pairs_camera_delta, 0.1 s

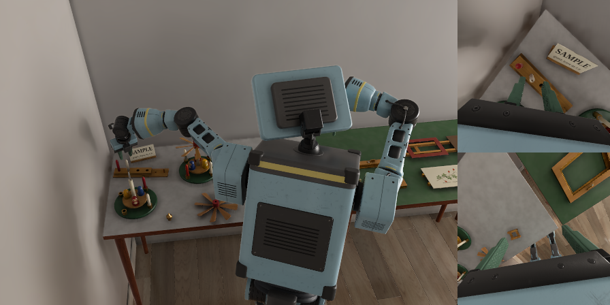R 380 -95 1852, 3 76 65, 95 18 -25, 110. L -481 12 2064, -11 59 80, 85 -36 39, 34. Base. Camera 1462, -3 -76 -65

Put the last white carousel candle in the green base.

R: position x=+0 y=+0 z=+0 | L: position x=-1 y=+5 z=+4 rotation rx=+0.4 ry=-0.2 rz=-0.1
